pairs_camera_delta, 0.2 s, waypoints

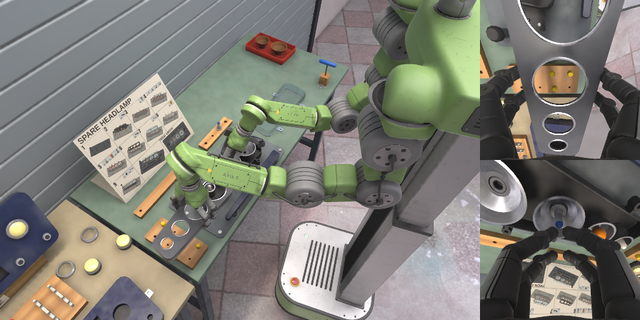R -45 -15 1268, -38 55 74, -13 76 -63, 4, tips 18 -9 147, 18 11 147, -18 11 147, -18 -11 147. L -136 156 1061, 0 61 79, 83 44 -34, 91, tips 19 54 147, 18 -53 147, -18 -51 147, -18 52 146. Base. Camera 1094, 0 -61 -79

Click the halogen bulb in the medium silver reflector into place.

R: position x=+0 y=+0 z=+0 grip=-4 thumb thumb_x=+0 thumb_y=+4 thumb_z=+0 index index_x=+0 index_y=-6 index_z=+0 middle middle_x=+0 middle_y=-6 middle_z=+0 ring ring_x=+0 ring_y=+6 ring_z=+0 | L: position x=+0 y=+0 z=+0 grip=-15 thumb thumb_x=+0 thumb_y=-32 thumb_z=-3 index index_x=-2 index_y=+48 index_z=-8 middle middle_x=-2 middle_y=+45 middle_z=-9 ring ring_x=-2 ring_y=-43 ring_z=-8 | base forward=+0 left=+0 turn_left=+0.0
